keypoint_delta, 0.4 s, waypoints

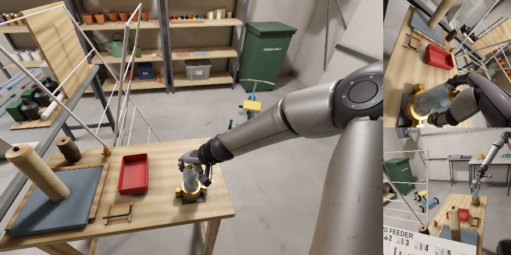R -2 508 347, 2 100 -1, -82 2 57, 60, tips 12 3 104, 20 75 105, 5 76 105, -8 34 55. Base. Camera 652, 0 66 75, 100 0 0

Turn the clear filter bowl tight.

R500498501498502584495499422t500500500i500501500m500500500r500500500 B500500500
